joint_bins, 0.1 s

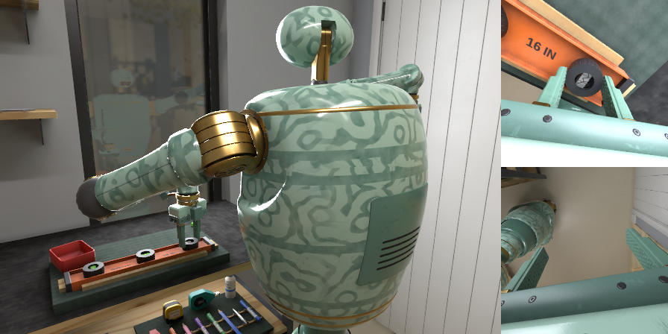R joints 108 14 69 112 26 127 5, 176 -575 350, 0 0 -100, 0 -100 0, 110. L joints 64 39 -78 110 100 -110 122, 410 156 71, 1 0 -100, 30 -95 0, 49. Torso joints 394. Base. Camera -458 536 500, 80 -56 -21, -57 -82 0

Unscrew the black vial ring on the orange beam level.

128 128 128 128 128 128 128 255 130 128 125 128 128 130 163 85 128 128 128 128
